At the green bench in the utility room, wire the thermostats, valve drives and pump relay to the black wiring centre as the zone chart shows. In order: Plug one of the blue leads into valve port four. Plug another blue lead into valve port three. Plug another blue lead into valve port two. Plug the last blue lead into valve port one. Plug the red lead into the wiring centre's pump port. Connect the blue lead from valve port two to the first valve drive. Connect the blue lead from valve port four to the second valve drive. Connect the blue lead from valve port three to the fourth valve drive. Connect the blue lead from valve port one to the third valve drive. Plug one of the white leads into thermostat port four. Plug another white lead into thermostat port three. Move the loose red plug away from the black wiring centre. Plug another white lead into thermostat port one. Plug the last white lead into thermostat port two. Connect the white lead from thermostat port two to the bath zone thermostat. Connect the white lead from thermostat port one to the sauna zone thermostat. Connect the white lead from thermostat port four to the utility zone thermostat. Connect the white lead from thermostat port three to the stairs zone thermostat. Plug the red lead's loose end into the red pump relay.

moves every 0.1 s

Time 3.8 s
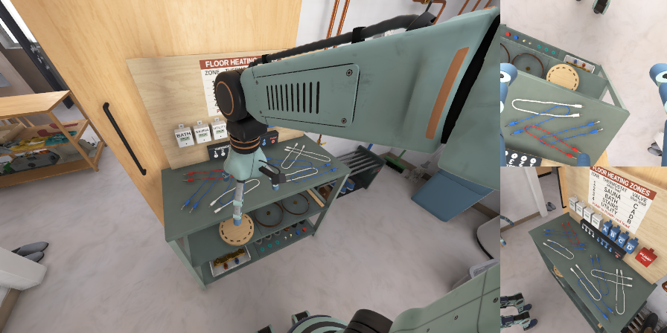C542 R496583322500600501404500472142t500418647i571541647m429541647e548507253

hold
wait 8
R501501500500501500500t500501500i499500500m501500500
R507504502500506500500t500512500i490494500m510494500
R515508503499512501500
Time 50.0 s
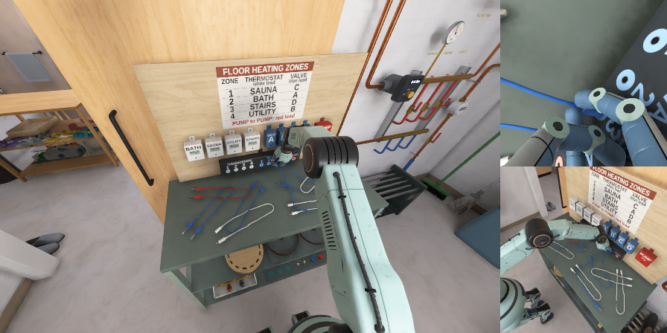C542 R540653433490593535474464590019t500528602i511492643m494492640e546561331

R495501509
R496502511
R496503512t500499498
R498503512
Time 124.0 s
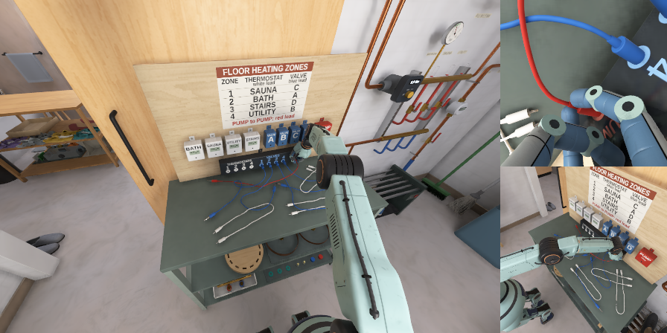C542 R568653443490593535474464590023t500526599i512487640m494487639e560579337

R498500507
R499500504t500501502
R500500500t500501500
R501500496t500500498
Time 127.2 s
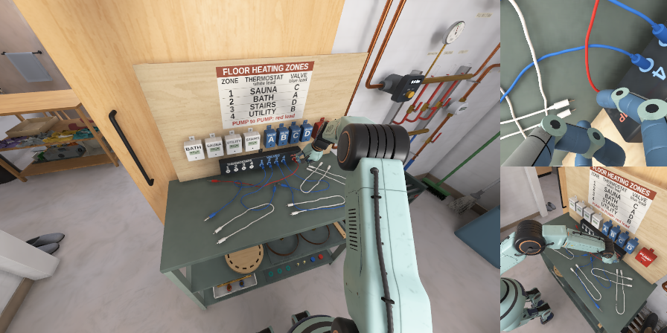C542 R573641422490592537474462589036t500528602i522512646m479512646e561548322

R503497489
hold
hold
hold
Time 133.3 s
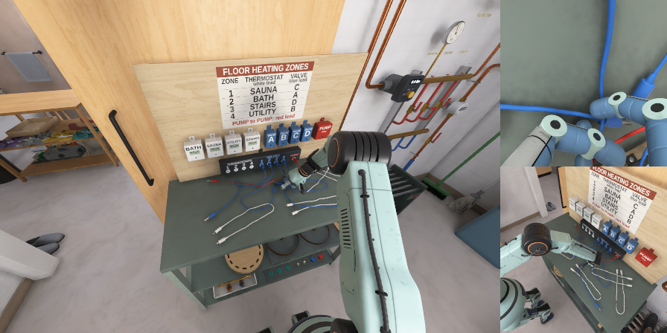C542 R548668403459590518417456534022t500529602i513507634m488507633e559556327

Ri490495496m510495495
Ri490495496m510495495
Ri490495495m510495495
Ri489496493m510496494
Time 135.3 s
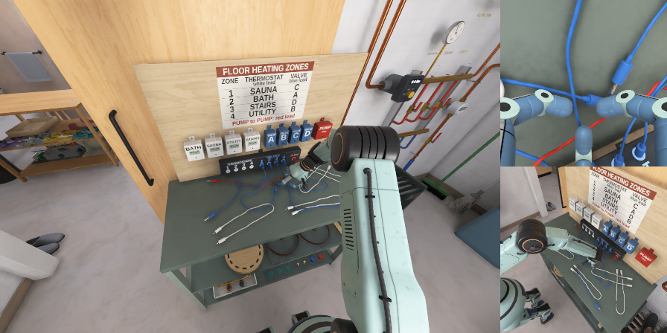C542 R548660402460590516417457534026t500481634i519511632m481511633e558551325

Rt500515498
Rt500520490
Rt500520489
Rt500518487
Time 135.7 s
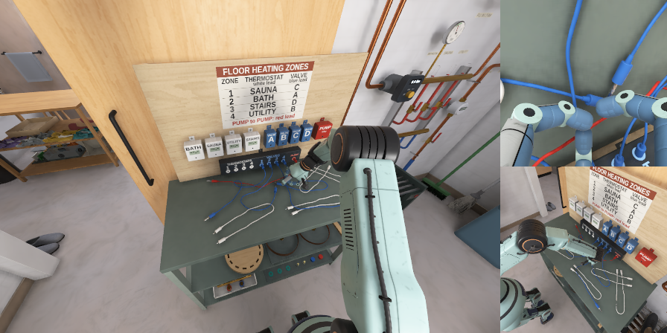C542 R548660402460590516417457534016t500504627i519511632m481511633e558551325

Rt500516486
Rt500515485
Rt500514484
Rt500512485
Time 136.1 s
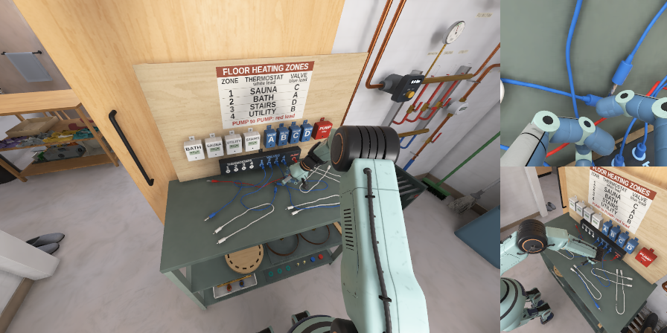C542 R548660402460590516417457534028t500522608i519511632m481511633e558551325

hold
hold
R495500503
R489500505500501501500t500501501
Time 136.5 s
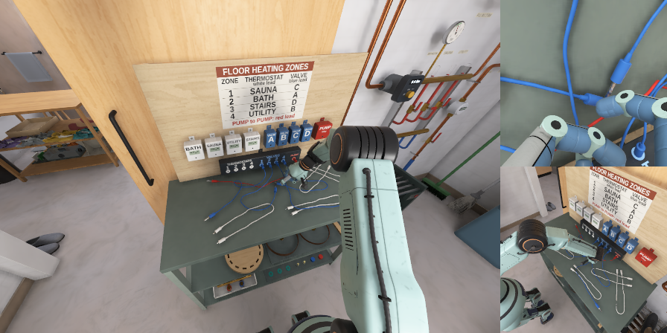C542 R546659403460590517417457534032t500528600i519511632m481511633e558551325

R487500506500502501500
R488500505t500500502
R493500503500501500500t500500501
hold
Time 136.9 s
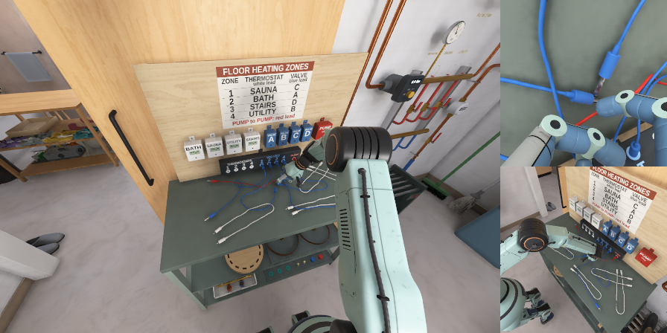C542 R542659405460590517418456536032t500528602i519511632m481511633e556552325

hold
hold
R506502498
R513505495
R518507493
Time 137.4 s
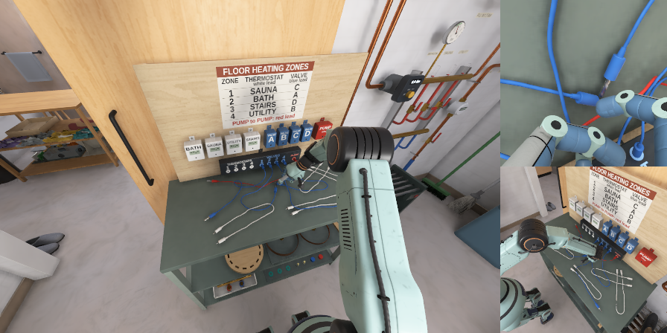C542 R545660404460590517418456536032t500528603i519511632m481511633e557552325

R519507492
R518507492
R517508492
R511510495
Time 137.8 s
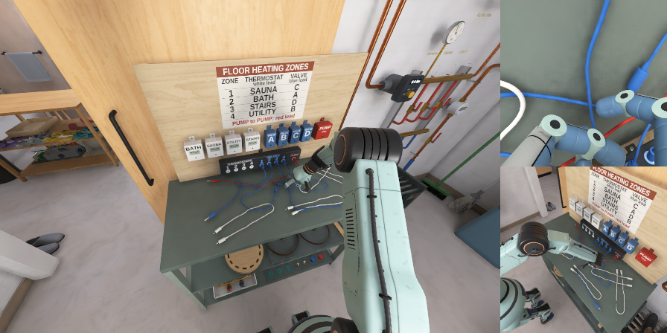C542 R552663401459590518418456536033t500528602i519511632m481511633e561552325

R505512498
R499511501
R495508502
R492504503
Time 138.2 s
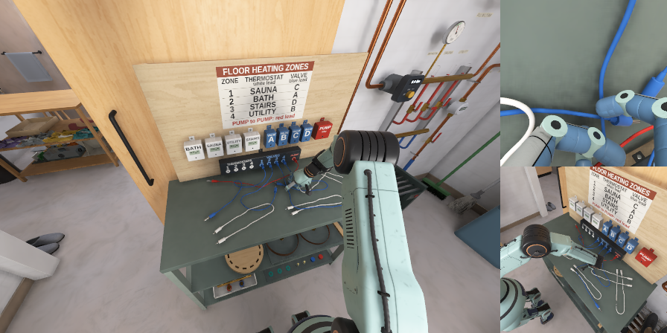C542 R553668400459590517418456536032t500528603i519511632m481511633e562555326

R491501504
R490500504
R490500504
R490500505
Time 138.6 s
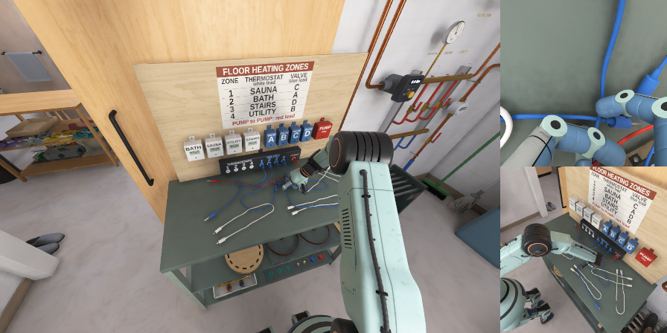C542 R549668402460590517418456536032t500528603i519511632m481511633e560556327

R490500505
R490500504
R490500504
R490500504
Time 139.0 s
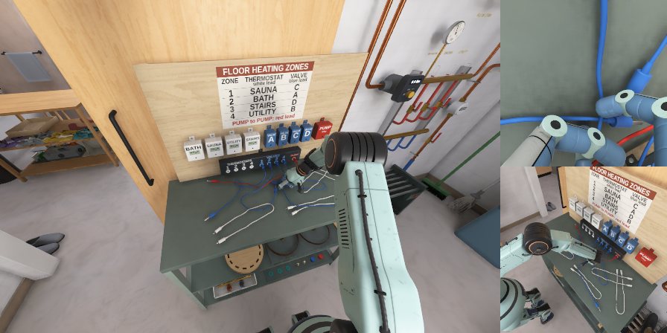C542 R545668404460590517418456536032t500528602i519511632m481511633e557556328

R491500504
R494500503
hold
hold
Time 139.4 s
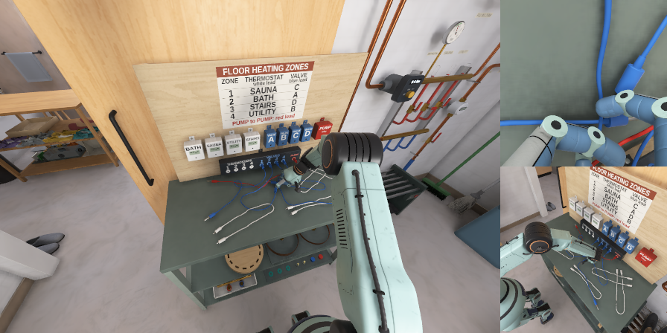C542 R542668405460590517418456536032t500528603i519511632m481511633e556557328

hold
hold
R500495500
R500489500
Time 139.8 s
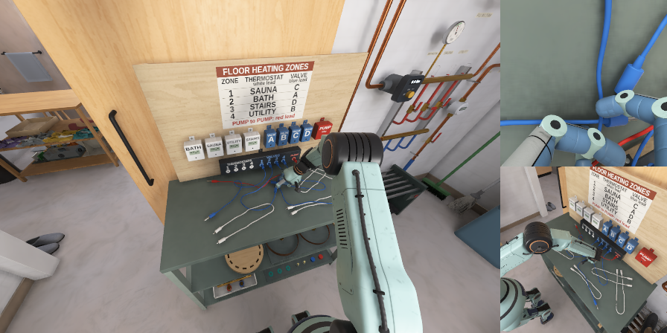C542 R542668405459590517418456536032t500528603i519511632m481511633e556556328

R500486500
R500485500
R500486500
R500488500
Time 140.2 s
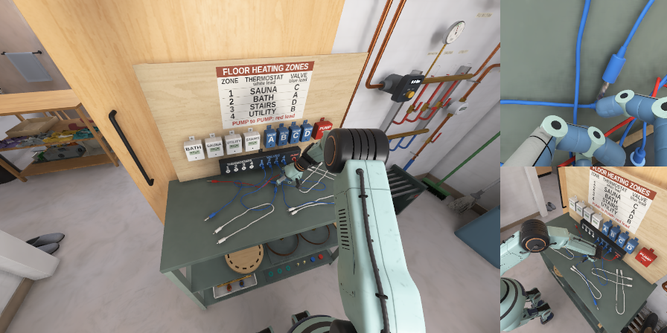C542 R542661405460590517418456536032t500528603i519511632m481511633e556553326

R500492500
R500497500
hold
hold
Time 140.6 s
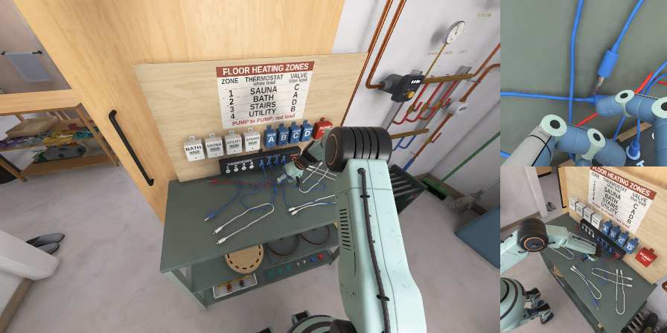C542 R542659405460590517418456536032t500528602i519511632m481511633e556552325

R500500501500501499500
hold
hold
hold
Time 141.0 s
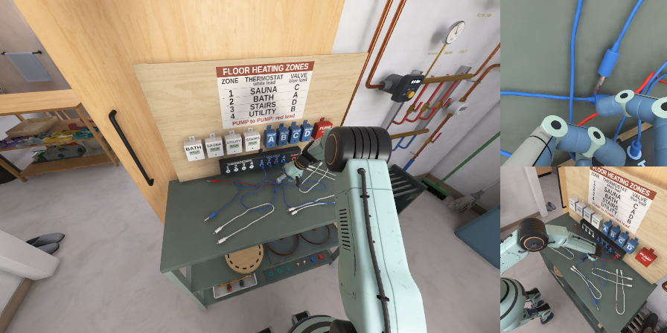C542 R542659405461590518418457537032t500528603i519511632m481511633e556552325

R493500503500495500500
R486500507500490500500
R483501509500488501500
R484500508501489501500
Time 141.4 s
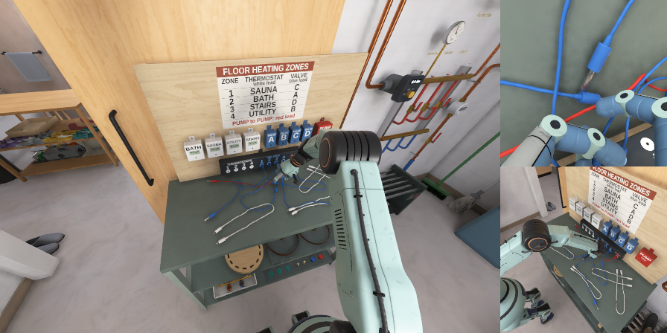C542 R537659408458590512414456525032t500528603i519511632m481511633e554555328

R490500504501493500500
hold
R500500500
hold
R501501500
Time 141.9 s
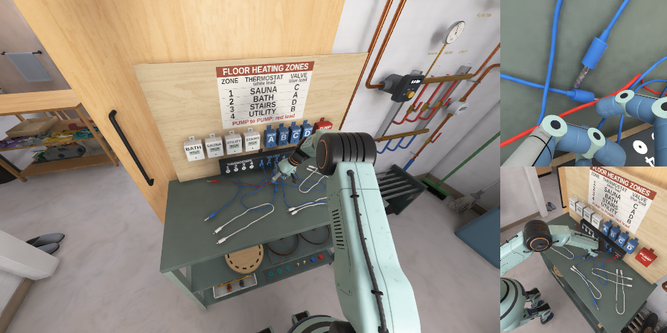C542 R535659409458590511413456521032t500528602i519511632m481511633e553557329

R507503499499500500500
R514505497
R518506496
R519507496500500501500
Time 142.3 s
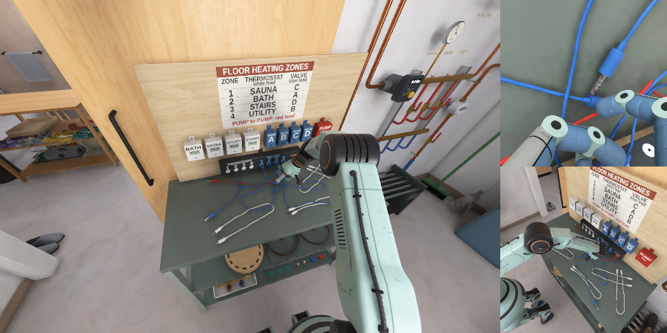C542 R540661408458590510413456521032t500528603i519511632m481511633e555558329

R519508496
R518508496
R512510497
R505512499
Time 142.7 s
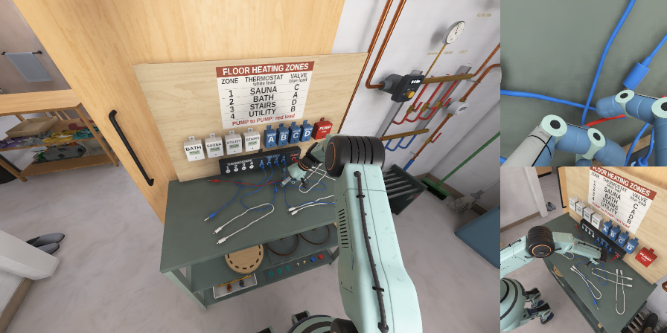C542 R547665406457590510413456522032t500528602i519511632m481511633e559560330

R498511500
R495508501
R492505502
R490502502
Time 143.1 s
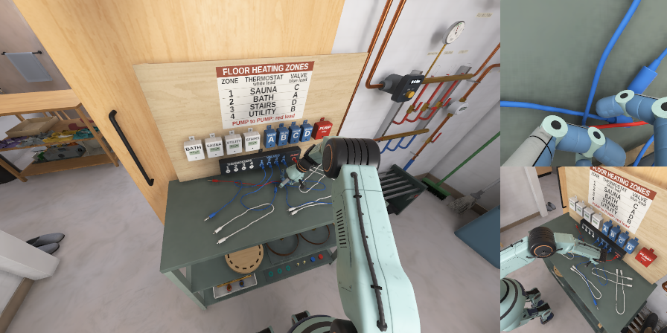C542 R545668407457590510413456521032t500528603i519511632m481511632e559562331

R489501502
R489501502
R488502502
R488502502
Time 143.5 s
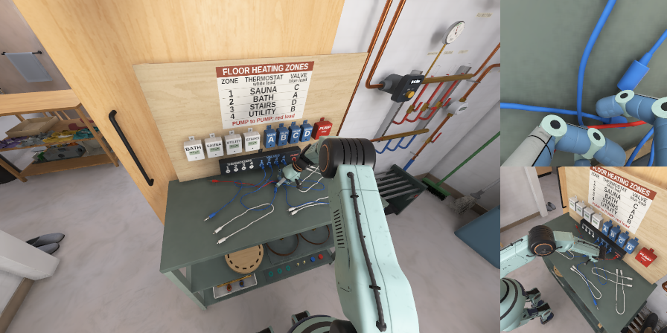C542 R540668408457590511413456522032t500528603i519511632m481509631e556562331

R488501502
R488502502
R487502502
R487502502
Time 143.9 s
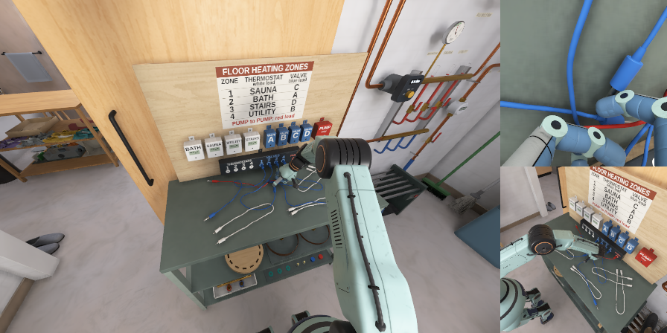C542 R536668409457590511413456522032t500528603i519511632m480506631e554563331

R490502501
hold
hold
R496503498499499500500t500500499
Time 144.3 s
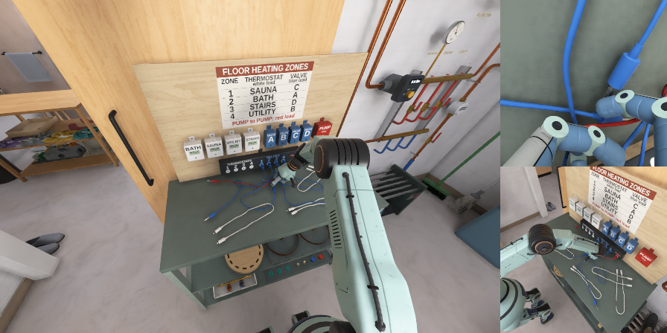C542 R535668410457590511413456522032t500528603i519511632m479505631e553563331

hold
hold
hold
R497497499t500500501
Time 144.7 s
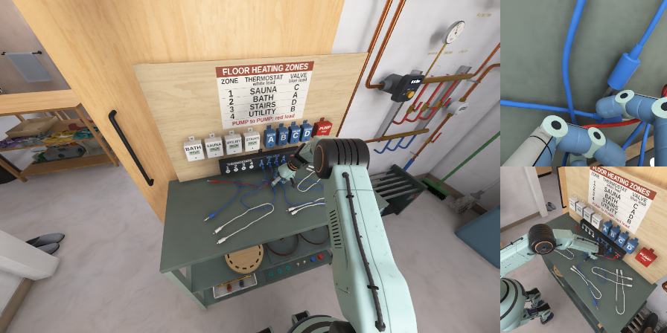C542 R535668409457590511413456522033t500528602i519511632m478505631e553563331

R497491499
R497488499
R500486500
R501485500
